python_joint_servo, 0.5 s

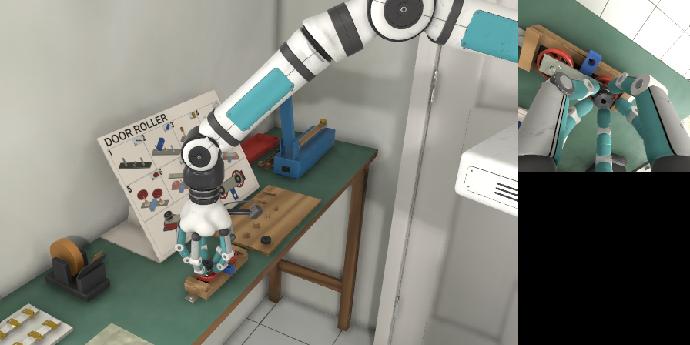R joints -45 66 68 0 46 -39, 526 465 49, 0 0 -100, 11 99 0, 30, tips 0 -23 146, 22 -7 147, 13 19 147, -13 19 147, -22 -7 147. Torso joints 770. Camera -153 959 665, 65 -61 -44, -68 -73 1
arm.servo_j([-0.782, 1.151, 1.192, 0.004, 0.794, -0.684])
arm.gripper.move(0.030)
arm.move_thumb(0.000, -0.023, 0.146)
arm.move_index(0.022, -0.007, 0.147)
arm.move_middle(0.013, 0.019, 0.147)
arm.move_ring(-0.013, 0.019, 0.147)
arm.move_little(-0.022, -0.007, 0.147)
torso.move(0.770)

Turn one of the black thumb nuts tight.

arm.servo_j([-0.782, 1.151, 1.191, 0.004, 0.795, -1.734])
arm.move_little(-0.021, -0.006, 0.147)
